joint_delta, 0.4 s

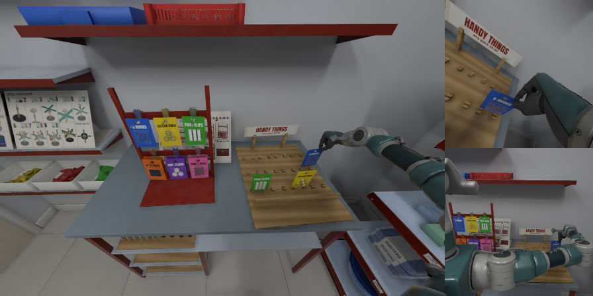R joints 79 74 -86 60 98 -34 -9, 624 -592 167, 22 -2 -98, 96 -15 22, 0, tips 15 41 125, 16 54 125, 7 43 70, -10 40 62, -21 40 56. Torso joints 754. Base. Camera 138 -20 627, 77 -12 -62, -16 -99 0

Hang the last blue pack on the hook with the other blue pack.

R508501505500494487502500t501508498i501493498m500500496r500500497l500500498 B500500500
